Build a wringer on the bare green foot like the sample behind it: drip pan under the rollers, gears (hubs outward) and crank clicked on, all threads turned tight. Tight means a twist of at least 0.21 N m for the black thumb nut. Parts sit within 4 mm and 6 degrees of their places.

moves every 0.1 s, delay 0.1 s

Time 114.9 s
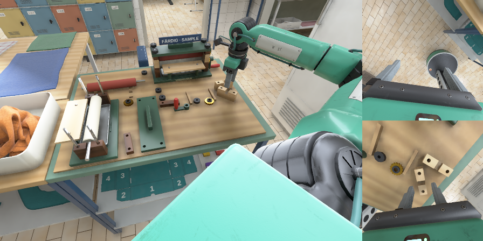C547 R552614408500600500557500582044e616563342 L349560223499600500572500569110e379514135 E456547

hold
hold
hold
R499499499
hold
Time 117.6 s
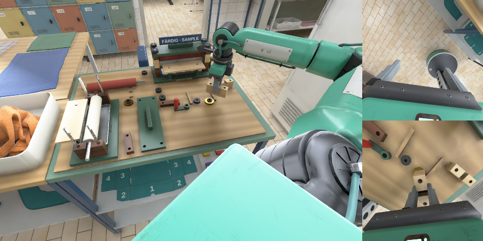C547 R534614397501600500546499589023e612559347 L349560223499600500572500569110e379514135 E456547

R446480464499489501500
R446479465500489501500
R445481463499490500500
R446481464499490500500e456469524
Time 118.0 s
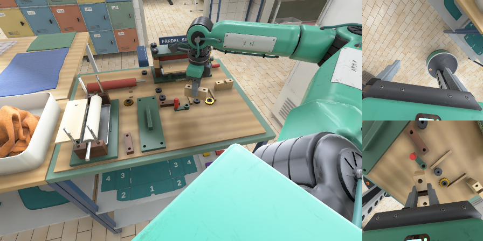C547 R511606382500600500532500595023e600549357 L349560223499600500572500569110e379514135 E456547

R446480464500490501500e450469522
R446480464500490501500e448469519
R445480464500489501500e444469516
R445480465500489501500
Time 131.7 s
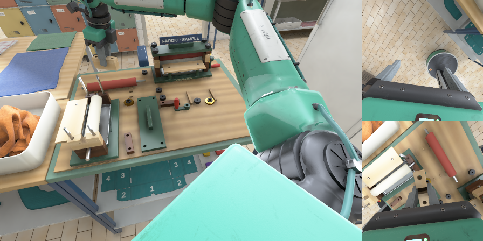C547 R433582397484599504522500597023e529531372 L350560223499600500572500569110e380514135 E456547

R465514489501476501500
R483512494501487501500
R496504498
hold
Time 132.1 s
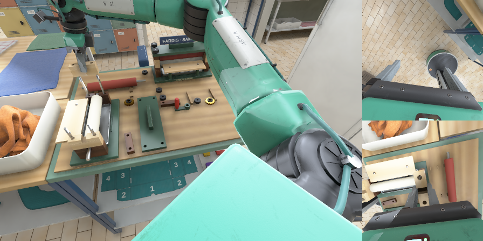C547 R415585392484599497480500598023e514535370 L350560223500600500572500569110e380514135 E456547

hold
hold
hold
R502500501
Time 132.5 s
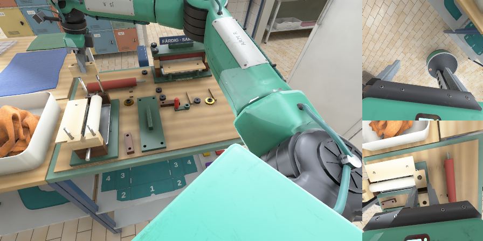C547 R414586392483598497479499598023e514536370 L350560223499600500572500569110e380514135 E456547

R503499501
hold
hold
R502499500
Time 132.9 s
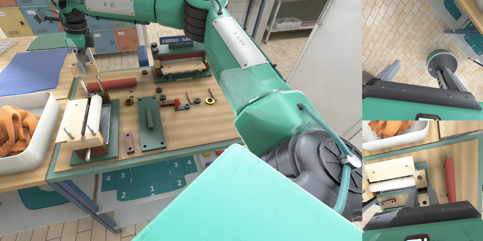C547 R414586392483599497479499598023e514536370 L350560223499600500572500569110e380514135 E456547

hold
R502500500
R503502500499500500500
R504503500
R503504500
R502504500
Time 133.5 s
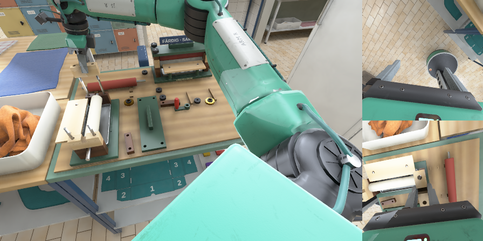C547 R415587392483599496479500598023e515536371 L350560223499600500572500569110e380514135 E456547

R502504500
R502504500
R502504500
R502504500
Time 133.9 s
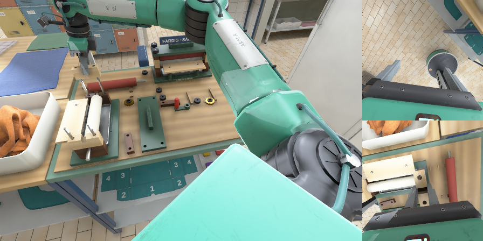C547 R415589392483598496479500598023e515537371 L350560223500600500572500569110e380514135 E456547

R502503500
R501504500
R501504500
R502504500
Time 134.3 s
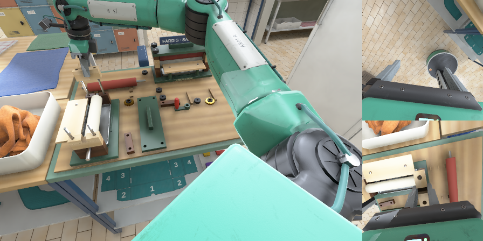C547 R415591392483598496480500598023e515538371 L350560223499600500572500569110e380514135 E456547

R502504500
R502504500
hold
hold
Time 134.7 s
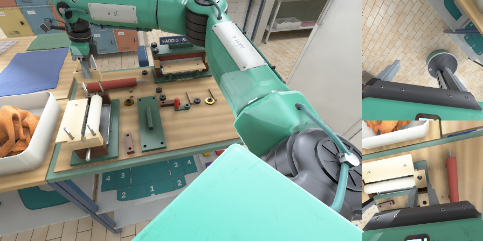C547 R415592392483598496480500598023e515539371 L350560223499600500572500569110e380514135 E456547

hold
R501501500
R501499499
R500498499
R500500499
R501501500
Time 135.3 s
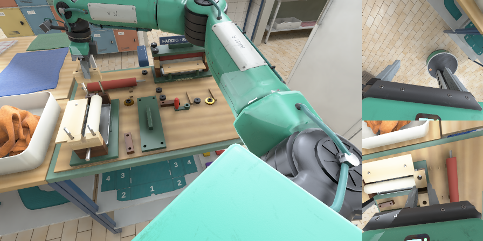C548 R415592392483599496480500598023e514539371 L350560223499600500572500569110e380514135 E456547

R502502500
R502503500
hold
hold
R502502500
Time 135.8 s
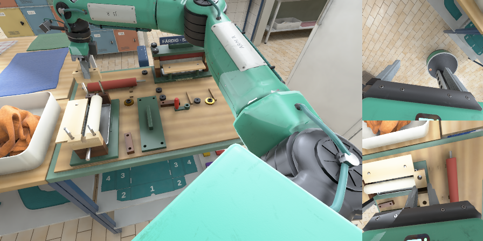C547 R415592392483599496479500598023e514539371 L350560223499600500572500569110e380514135 E456547

R501500500
R501498500
R501499500e497498499
R502500500
R502502500
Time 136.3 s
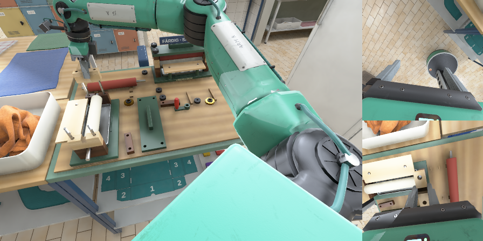C548 R415592392483599496479501598023e514538371 L350560223500600500572500569110e380514135 E456547

R502503501
hold
hold
R503503501
R505502501
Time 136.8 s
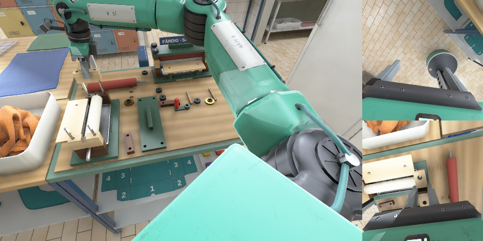C547 R415592393483599496479500598023e514538371 L350561223499600500572500569110e380514135 E456547

R505502499
R504502497
R502502496
R500502497
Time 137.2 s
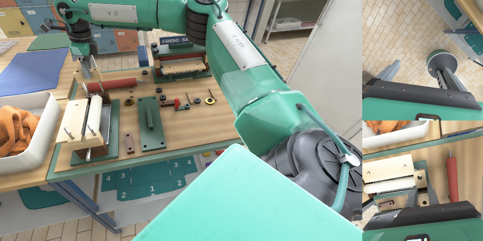C547 R415592392483598497479500598023e515538371 L350561223500600500572500569110e380514135 E456547

R498502498
R497502499
R498502501
R499502503
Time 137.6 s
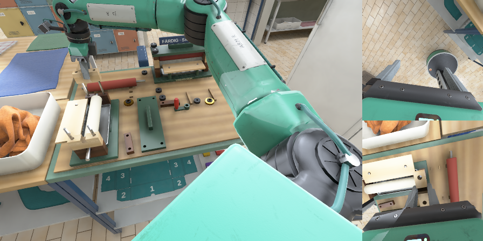C547 R414592392483599496480500598023e514538371 L350560223499600500572500569110e379514135 E456547

R501502504
R503502503500500500500
R504502502
R505502501
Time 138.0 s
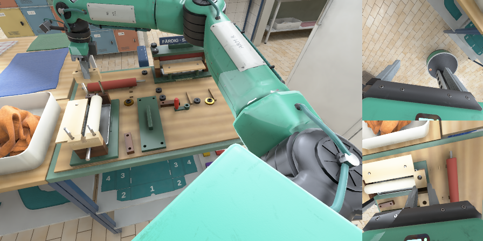C547 R414592393483599496479501598023e514539371 L350561223499600500572500569110e380514135 E456547

R503502500
R501502499
hold
hold
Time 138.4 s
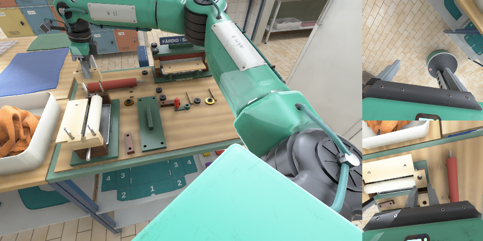C547 R415592392484599496479500598023e514538371 L350560223499600500572500569110e380514135 E456547

R501515499
R501528499
R502542499
R502541501
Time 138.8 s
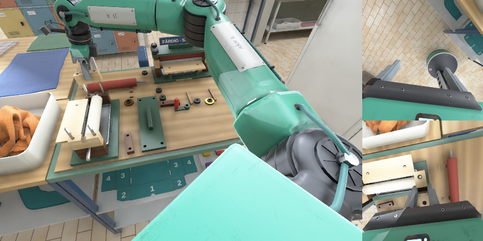C547 R414596392483599496479500598024e514540372 L350561223499600500572500569110e380514135 E456547

R502527501
R502513499
R502503499
R502501499500500500510
